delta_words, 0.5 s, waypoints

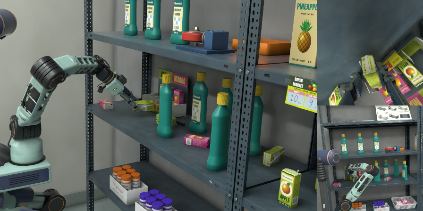R -82 474 1807, 66 69 28, -8 -31 95, 32. Base. Camera 532, 1 25 97, 100 -3 0

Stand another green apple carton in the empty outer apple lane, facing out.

R right 3 up 1 away 3 tipaway 17 cw 15 tipright 1 close 3
